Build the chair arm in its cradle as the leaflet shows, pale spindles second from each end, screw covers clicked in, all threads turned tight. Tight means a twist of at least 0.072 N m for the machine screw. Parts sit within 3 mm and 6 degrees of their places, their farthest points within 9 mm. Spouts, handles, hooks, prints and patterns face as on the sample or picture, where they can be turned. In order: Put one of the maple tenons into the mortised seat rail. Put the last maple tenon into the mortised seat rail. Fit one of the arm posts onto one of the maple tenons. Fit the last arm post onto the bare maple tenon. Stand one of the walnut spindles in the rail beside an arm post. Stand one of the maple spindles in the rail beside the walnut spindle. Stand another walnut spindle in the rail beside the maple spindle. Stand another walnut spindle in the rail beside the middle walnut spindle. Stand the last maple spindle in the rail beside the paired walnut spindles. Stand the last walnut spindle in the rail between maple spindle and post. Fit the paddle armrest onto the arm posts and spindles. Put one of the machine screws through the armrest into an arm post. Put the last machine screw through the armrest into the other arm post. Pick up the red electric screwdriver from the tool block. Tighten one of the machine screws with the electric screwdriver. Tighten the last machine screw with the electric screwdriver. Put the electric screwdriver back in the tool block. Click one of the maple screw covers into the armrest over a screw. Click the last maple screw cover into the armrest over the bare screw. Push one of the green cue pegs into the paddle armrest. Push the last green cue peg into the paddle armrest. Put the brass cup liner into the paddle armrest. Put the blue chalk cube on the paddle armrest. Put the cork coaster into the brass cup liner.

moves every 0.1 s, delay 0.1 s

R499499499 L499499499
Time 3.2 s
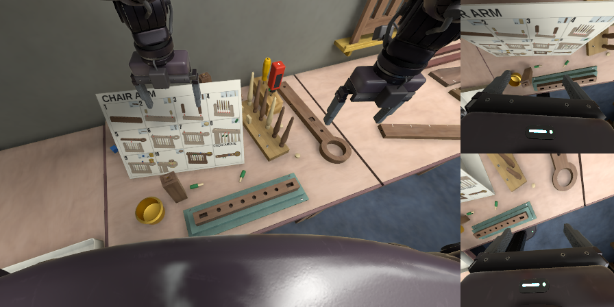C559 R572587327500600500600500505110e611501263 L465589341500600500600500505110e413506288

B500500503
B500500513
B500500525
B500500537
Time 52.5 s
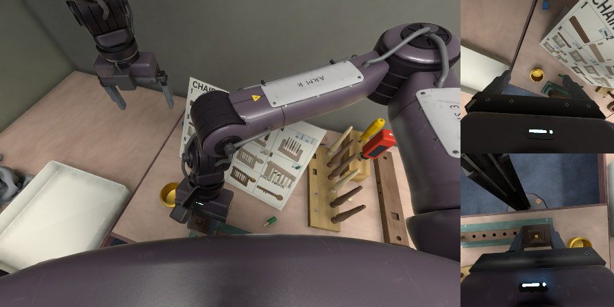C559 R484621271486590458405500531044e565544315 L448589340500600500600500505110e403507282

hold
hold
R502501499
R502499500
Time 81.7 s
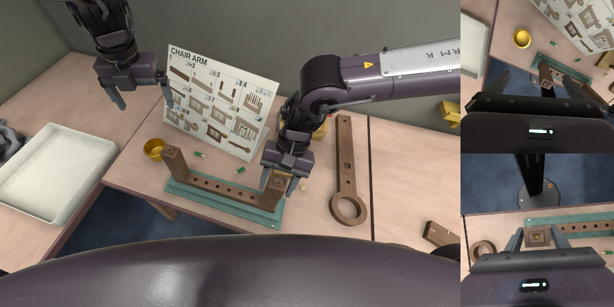C559 R530620295487591460405500531058e602524296 L448590339500600500600500505110e402507281

R501470503501502500500 L478499497e495494489
R502465505501507499500 L468498496e490498488
R503469507501511499500 L466499497e487502489
R504480512502515499500 L472500498
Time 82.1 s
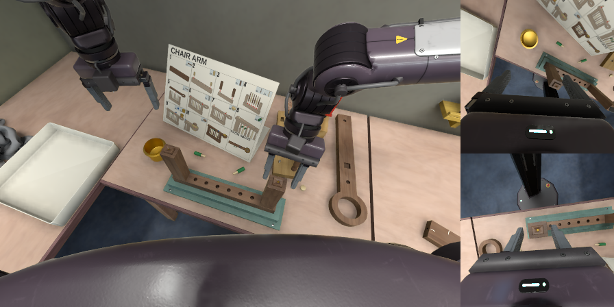C559 R531607298485591462408500538058e605519291 L437589339500600500600500505110e399506277

R507491518502518499500 L482500499
R511495525502519498500 L493500499
R515497531502518498500 L500499499
R518499537502518498500e503501497
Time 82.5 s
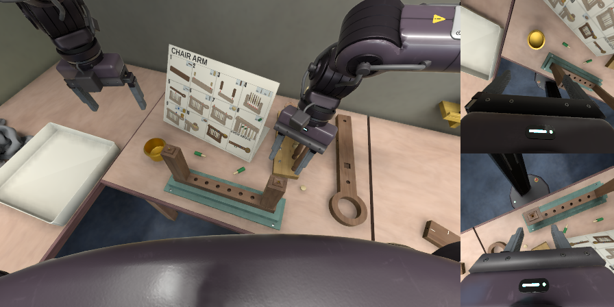C559 R534603307478593470421501562058e610520286 L431590339500600500600500505110e396507274

R521500541501519498500e499500500
R522501545501519497500e497501504
R523502548502518497500e494501508
R524503549502518497500e491501511
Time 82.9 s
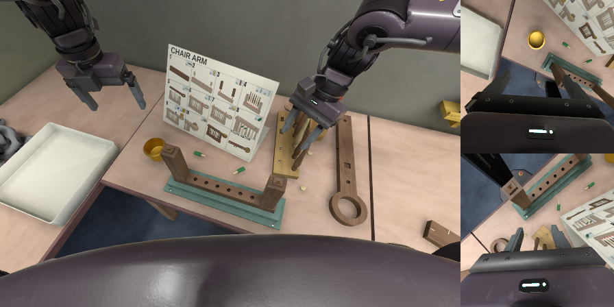C559 R543603327473594479442502581058e611520285 L431589339500600500600500505110e395507274

R524503549501519497500e489501513
R524503548501519497500e487502515
R524503548501518497500e484502517
R523503547501519497500e481503519
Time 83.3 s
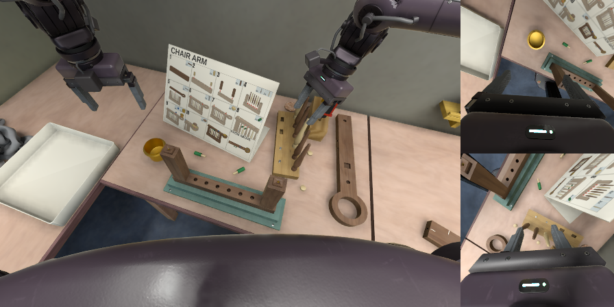C559 R554605349472595488468503595058e607521290 L431589339500600500600500505110e395507273

R522505546502519497500
R521507543502518497500
R519510539501518497500
R516515534501519497500
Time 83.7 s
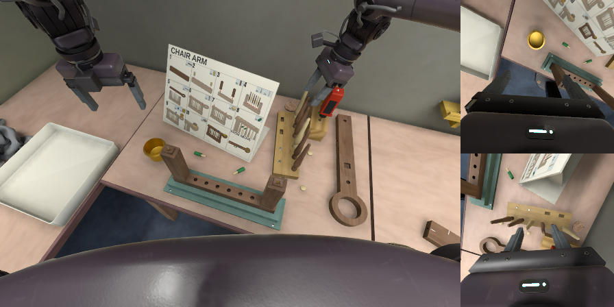C559 R564607369474597497496502600058e599523297 L431589338500600500600500505110e395507273

R514520528501519497500
R511524521501519497500
R508525516501517497500
R506521510501513498500
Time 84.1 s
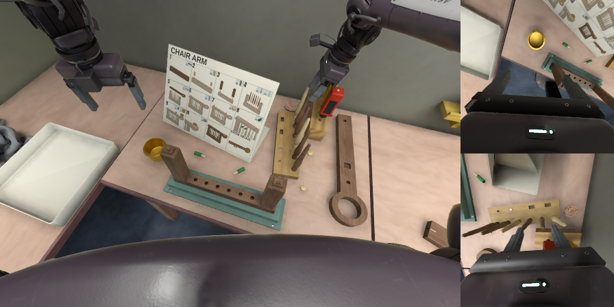C559 R570617381478598504525502597058e593530303 L431589338500600500600500505110e395507273

R503515504501509499500
R502507500501505499500
hold
hold
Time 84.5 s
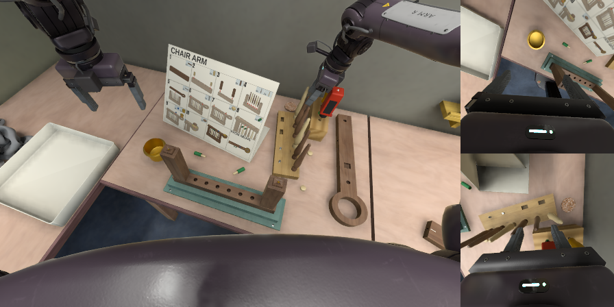C559 R571623384481598507536500593058e593535305 L431589338500600500600500505110e395507273

hold
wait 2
R499499498 L499500498
hold
hold
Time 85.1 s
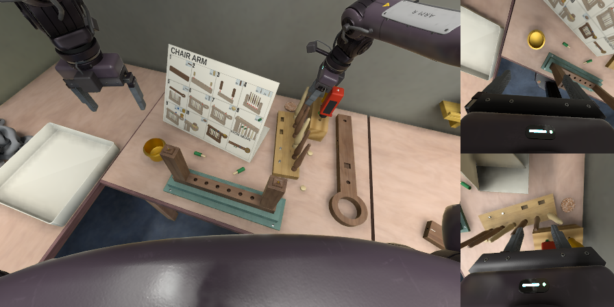C559 R571623384481598507536500593058e593535305 L430590338500600500600500505110e395507273

hold
R498511498 L500499499
R496522498
R495524498
R496519499
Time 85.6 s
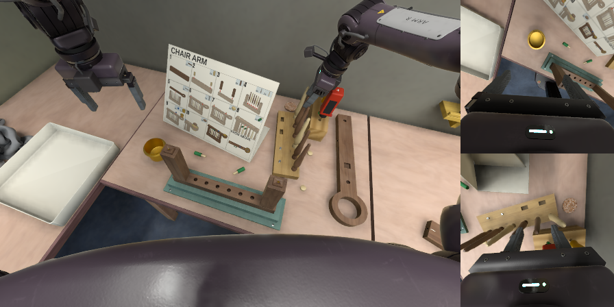C559 R570627384481598507536500593058e592538306 L430589338500600500600500505110e395507273

R497511499
hold
hold
hold
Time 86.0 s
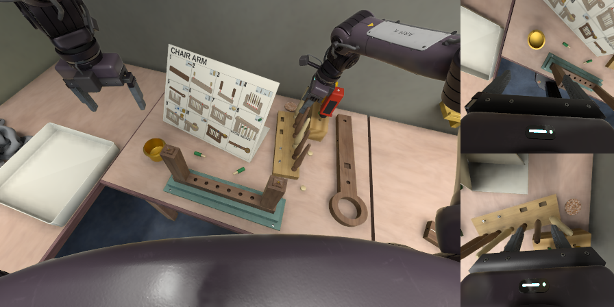C559 R569633384481598507536500593058e591541306 L430589338500600500600500505110e395507273

R500499498500500500460
R500499498500500500460
R500499498500500500460
R500499499500500500460
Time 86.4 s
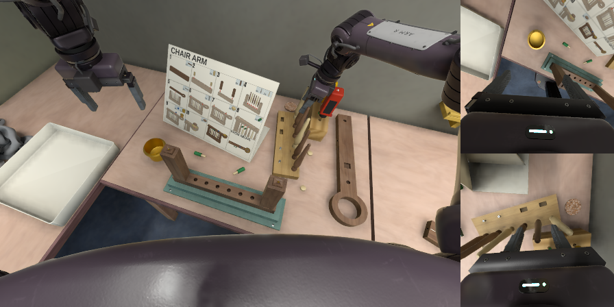C559 R569633384481598507536500593052e591541306 L430589338500600500600500505110e395507273

R500499498500500500462
hold
hold
hold
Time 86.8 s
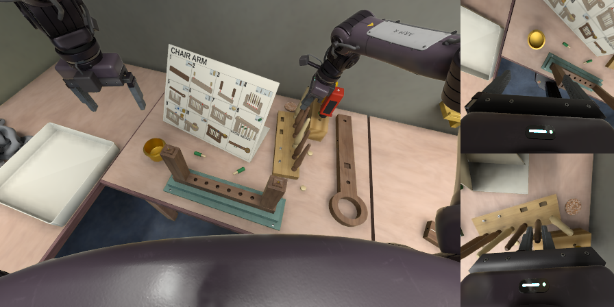C559 R569633384481598507536500593018e591541306 L430589338500600500600500505110e395507273

hold
hold
R500497499
R500488499
R499476497500499500500
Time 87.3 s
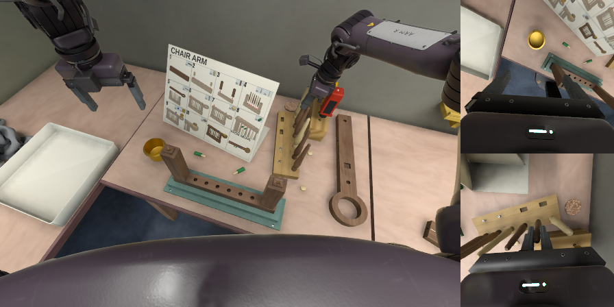C559 R569633384481598507536500593012e591541306 L430589338500600500600500505110e395507273

R492466493500496500500
R484462488500492500500
R474465480500489500500
R466472473500487500500
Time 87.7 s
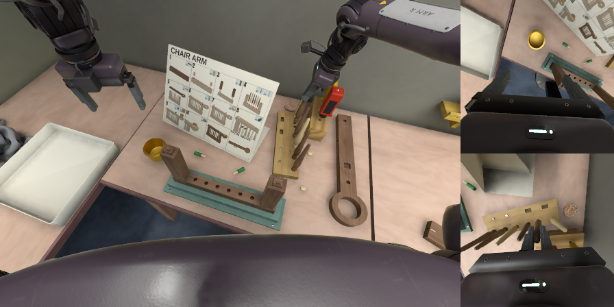C559 R566619382480598506530500596012e593533304 L430589338500600500600500505110e395507273

R463478468500486500500
R463483465499487500500
R463487464499488501500
R463490463500488501500
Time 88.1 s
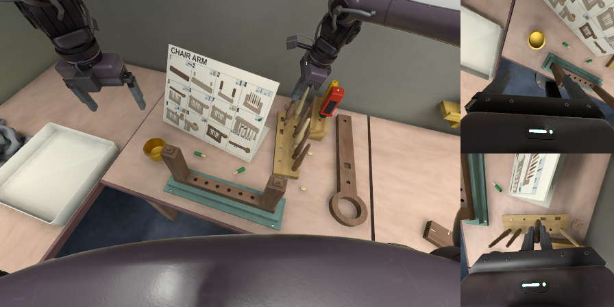C559 R550609369480598502510500600012e597527301 L430589338500600500600500505110e395507273

R462492463500489500500
R461492464500490500500e493493502
R459492466499489500500
R458492468499489500500
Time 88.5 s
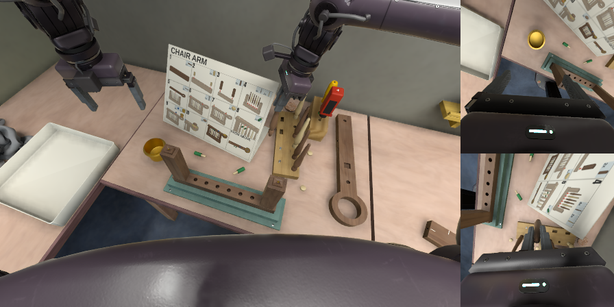C559 R533606353480598499493499600012e597524299 L430589338500600500600500505110e395507273

R457493469500489501500
R457494470500489501500
R456494472500489500500e473493511
R455494474500489500500e468493512
